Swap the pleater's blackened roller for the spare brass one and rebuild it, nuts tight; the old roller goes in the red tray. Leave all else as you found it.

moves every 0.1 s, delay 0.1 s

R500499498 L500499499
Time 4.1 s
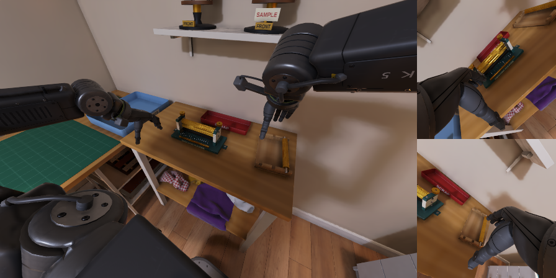C542 R544556322500600500554500584081t513490603i518589604m503590605r489590602l476588586e578496243 L449581341500600500446500416081t513510603i518411604m503411605r489410602l476412586e389528265 E533542

R500497498 L500497499
R500491499e499492501 L501491499e500492501
R501483499e500483501 L501483498e500483501
R501474498e500475501 L501474498e500475500
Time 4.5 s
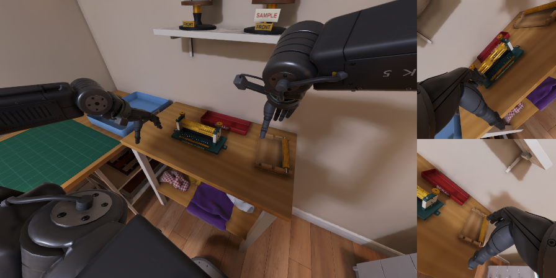C542 R544556322500600500554500584081t513490603i518589604m503590605r489590602l476588586e578496243 L449580341500600500446500416081t513510603i518411604m503411605r489410602l476412586e389528265 E533542

R500468498e500473500 L500468498e500473500
R500468498e499473500 L500467499e500473500
R500470499e499474500 L500469499e500474500
R501473499e499475500 L500473499e500475500
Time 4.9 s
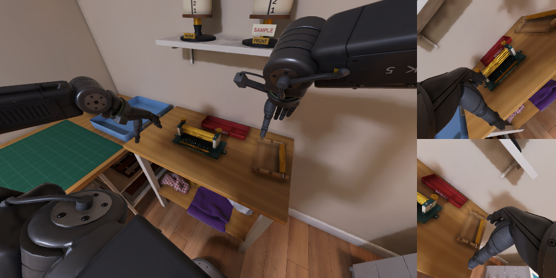C542 R544555322500600500554500584081t513490603i518589604m503590605r489590602l476588586e578497243 L449579341500600500446500416081t513510603i518411604m503411605r489410602l476412586e389529264 E533542

R501475499e500476501 L500475498e500476500
R501475498e500475501 L500475498e500475500
R500475498e500474501 L501474498e500474501
R500477498e499474502 L501477499e500474501
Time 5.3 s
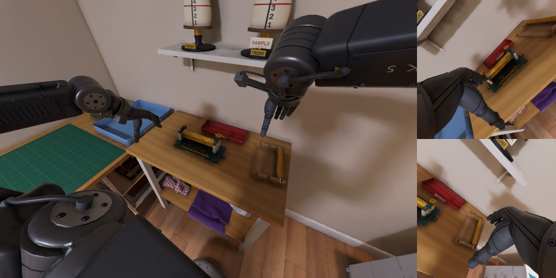C542 R544555322500600500554500584081t513490603i518589604m503590605r489590602l476588586e578497242 L449579341500600500446500416081t513510603i518411604m503411605r489410602l476412586e389529264 E533542

R500483498e499479502 L501483499e500478502
Re500488502 L500491499
hold
hold
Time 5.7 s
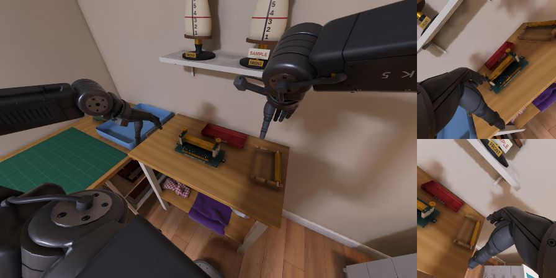C542 R544557321500600500554500584081t513490603i518589604m503590605r489590602l476588586e578496243 L449581341500600500446500416081t513510603i518411604m503411605r489410602l476412586e389528265 E533542

hold
hold
R498501498500501503500
R493504498501504509500e501501501
R485509498501509518500e502502502
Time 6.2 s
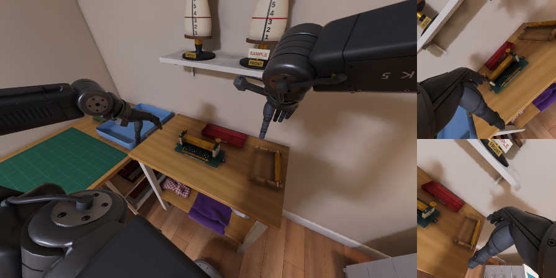C542 R543557321498600500555501584081t513490603i518589604m503590605r489590602l476588586e578496243 L449581341500600500446500416081t513510603i518411604m503411605r489410602l476412586e389528265 E533542

R477512498500514527500e503504503
R470513498499519536500e506506504
R464512499497526545500e508508504
R460508501495533553500e510509505
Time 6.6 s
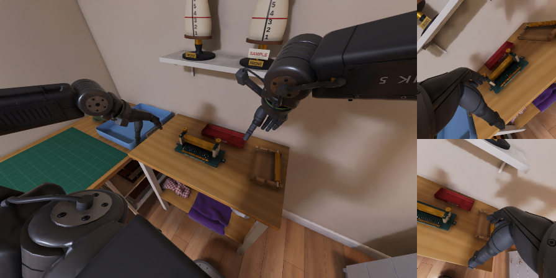C542 R534561321465594503565522573081t513490603i518589604m503590605r489590602l476588586e579498244 L449581341500600500446500416081t513510603i518411604m503411605r489410602l476412586e389528265 E533542

R458503503491541560500e511511505
R460496508486549566500e512512506
R467489514480557572500e513514506
R478483521473563576500e515516506
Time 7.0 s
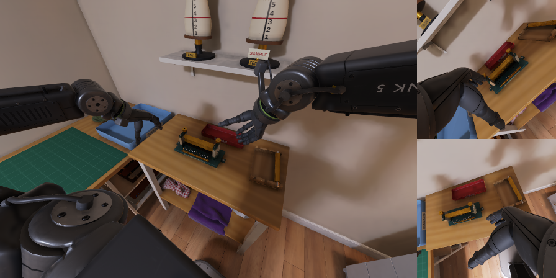C542 R518561324418550526557575534081t513490603i518589604m503590605r489590602l476588586e582501245 L449581341500600500446500416081t513510603i518411604m503411605r489410602l476412586e389528265 E533542

R493482528467568580500e516517506
R510485533461571583500
R527492535457574586500
R543504534455575588500
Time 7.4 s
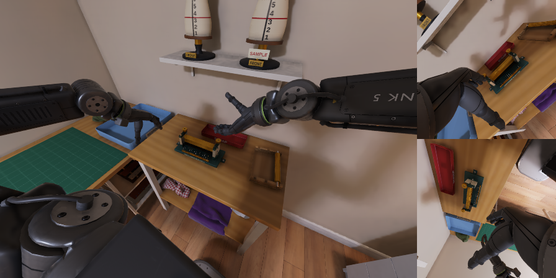C542 R516553336443498582470593481081t513490603i518589604m503590605r489590602l476588586e587506247 L449581341500600500446500416081t513510603i518411604m503411605r489410602l476412586e389528265 E533542

R556517529455576588500e516520504
R566530522457576588500e515521504
R570542511461577585500e514520504
R571552499466578581500e513519503
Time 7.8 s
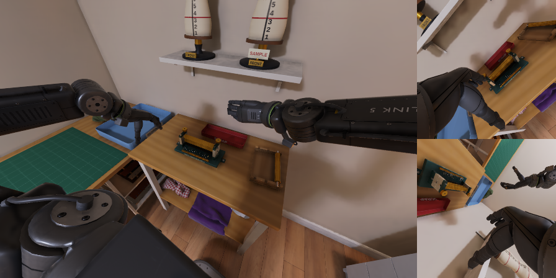C542 R538560347521532592402510518081t513490603i518589604m503590605r489590602l476588586e593512249 L449581341500600500446500416081t513510603i518411604m503411605r489410602l476412586e389528264 E533542

R569558486471578574500e512518503
R564560475476577566500e511518502
R557559465480575556500e509516502
R550556458483572546500e508515502
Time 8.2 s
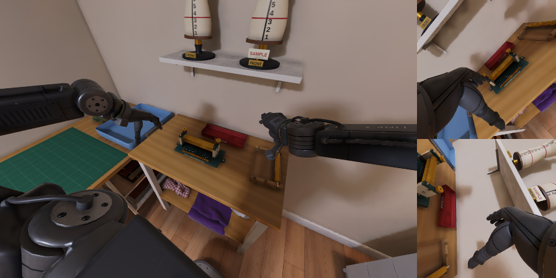C542 R561582341531586542473466590081t513490603i518589604m503590605r489590602l476588586e597519249 L449581341500600500446500416081t513510603i518411604m503411605r489410602l476412586e389528264 E533542

R542550455486567536500e506513502
R535542454488560527500e505512502
R527535456490552519500e504510502
R521527460492543513500e503509502
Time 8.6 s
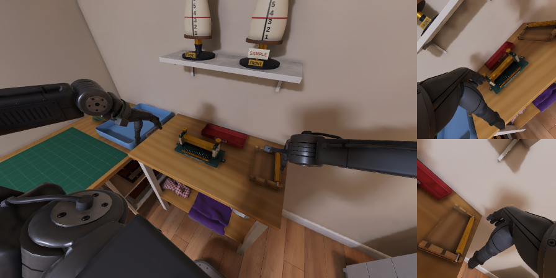C542 R575599326509599510556487582081t513490603i518589604m503590605r489590602l476588586e600524249 L449581341500600500446500416081t513510603i518411604m503411605r489410602l476412586e389528264 E533542

R515520467493533508500e502507502
R510512477495523505500
R505506486497513502500
hold
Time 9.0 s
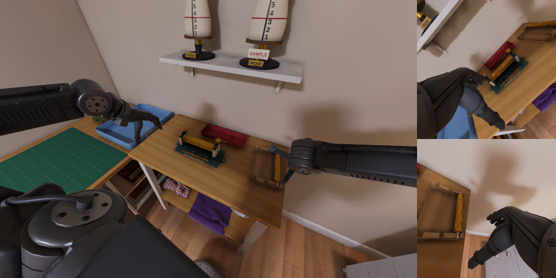C542 R579606315500600501583499556081t513490603i518589604m503590605r489590602l476588586e602527249 L449581341500600500446500416081t513510603i518411604m503411605r489410602l476412586e389528264 E533542

R501501497
hold
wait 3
R500499498
R500498497
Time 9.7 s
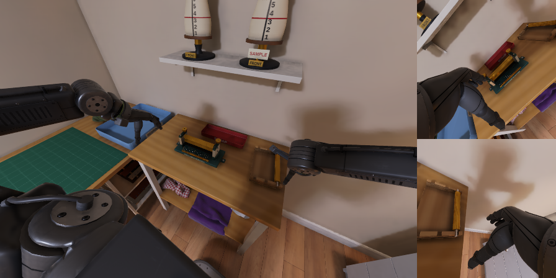C542 R580607315500600500585500553081t513490603i518589604m503590605r489590602l476588586e602527250 L449581341500600500446500416081t513510603i518411604m503411605r489410602l476412586e389528264 E533542

hold
hold
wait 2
L502501499500501499500
L506504501499503498500e499508509
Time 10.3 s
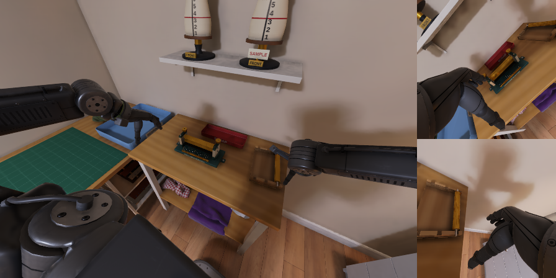C542 R580607314500600500585500553081t513490603i518589604m503590605r489590602l476588586e602527249 L449581341500600500446500416081t513510603i518411604m503411605r489410602l476412586e389528264 E533542

L513509505498506496500e497517518
L523516509497510494500e498526530
L534522513496515491500e500535541
L546527515496520490500e506541552
